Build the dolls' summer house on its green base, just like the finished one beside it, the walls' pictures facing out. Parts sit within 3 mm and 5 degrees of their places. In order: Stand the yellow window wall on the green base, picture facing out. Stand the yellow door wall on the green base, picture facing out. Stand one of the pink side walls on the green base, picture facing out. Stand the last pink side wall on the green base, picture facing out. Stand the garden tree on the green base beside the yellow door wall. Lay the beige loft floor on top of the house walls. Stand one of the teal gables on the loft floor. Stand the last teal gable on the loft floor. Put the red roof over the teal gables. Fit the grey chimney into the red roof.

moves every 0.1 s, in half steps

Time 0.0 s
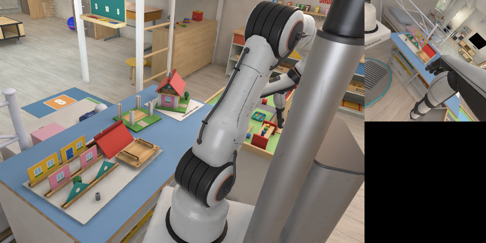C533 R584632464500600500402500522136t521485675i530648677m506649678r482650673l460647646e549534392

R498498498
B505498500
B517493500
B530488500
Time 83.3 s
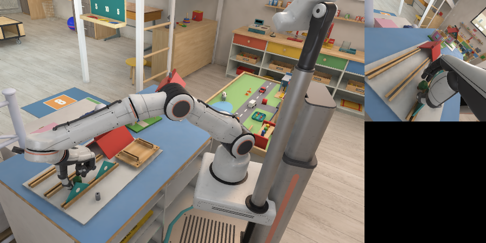C533 R414692430500600500526500597050t521531676i533602678m509602678r486557594l469556584e502606437

hold
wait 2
Rt500506501i498497500m498497501
Rt499506501i499497501m498496501
Rt500507500i499497500m498496500
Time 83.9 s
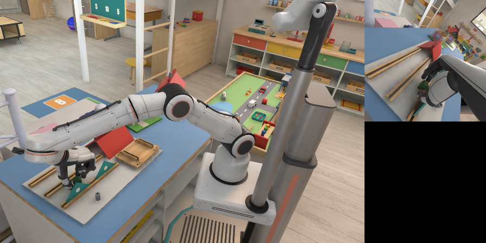C533 R413693430500600500526500597043t521535677i532600678m507600678r486557594l469556584e502606437

Rt501509499i500497500m498495499
Rt501509500i500497501m498494499
Rt501508500i500497500m499495499
Rt501508499i500496500m500495499
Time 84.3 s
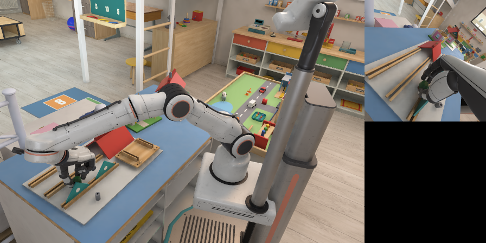C533 R413693430500600500526500597029t522545677i532597679m505594677r486557594l469556584e502606437

Rt501510498i499495499m500495499
Rt500511498i499496500
Rt499512497i499495499
Rt498513497
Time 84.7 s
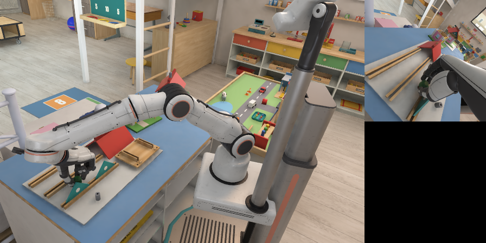C533 R413693430500600500526500597023t523549677i531594679m505593678r486557594l469556584e502606437

Rt498513497
hold
R504492502m500494498
R506482506
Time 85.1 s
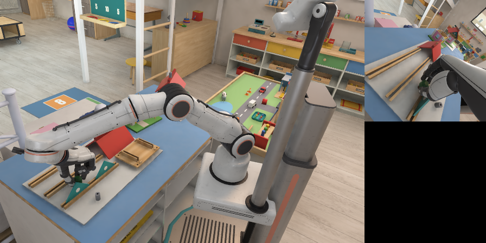C533 R413692430500600500526500597022t521550677i531594679m504594678r486557594l469556584e502606437

R510470518500502500500
R516462534
R527464558500504500500
R537468578500508500500
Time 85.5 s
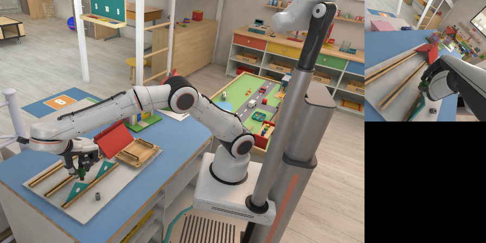C533 R417686437500600500528500596022t521550677i531594679m504594678r486557594l469556584e507599442

R541474590500508500500
R545476596500508498500
R547476594500510498500
R547478596502510500500
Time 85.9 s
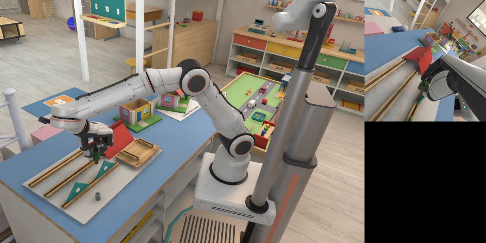C533 R426681457500600499534501594022t521550677i531594679m504594678r486557594l469556584e516588452

R545480598502508500500
R545480598502508498500
R545482598502510498500
R547484598502510498500
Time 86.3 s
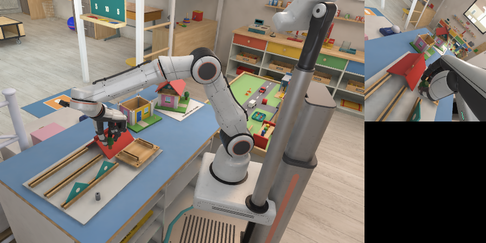C533 R436677478499600499540501592022t521550677i531594679m504594678r486557594l469556584e525581460

R547486600502508498500
R547488600502508498500
R547492598502510500500
R545496596502510500500
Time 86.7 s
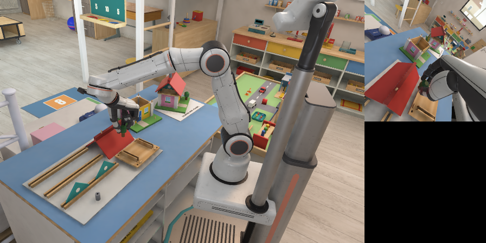C533 R446675499499600499545501589022t521550677i531594679m504594678r486557594l469556584e533577467

R545498598504508498500
R545500598504508498500
R545504598502508500500
R545508598502510500500
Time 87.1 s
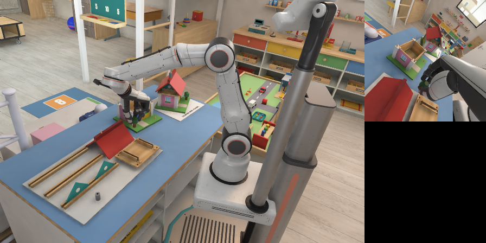C533 R455675520500600499550501586022t521550677i531594679m504594678r486557594l469556584e538575472

R545512598502510500500
R543516598502508500500
R545516596502508498500
R545518596504508498500
